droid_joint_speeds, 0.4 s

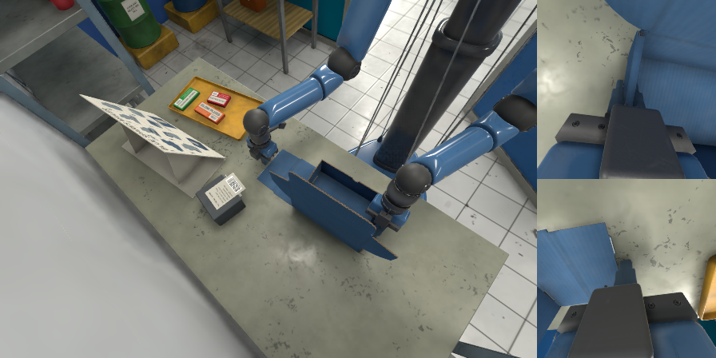R joints 21 12 82 -1 -94 -17, 483 -371 16, 0 -1 -100, -7 -100 1, 0. L joints -25 3 91 -11 -68 23, 523 52 28, 47 -2 -88, -7 -100 -1, 13. Torso joints 785. Base. Camera 791 -15 820, -28 -34 -90, -57 81 -13

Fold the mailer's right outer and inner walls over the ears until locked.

[-0.06, -0.01, -0.02, 0.01, 0.02, 0.06, 1.00, 0.00, 0.00, 0.00, 0.00, 0.00, 0.00, 0.93, 0.000, 0.000, 0.000, 0.000]
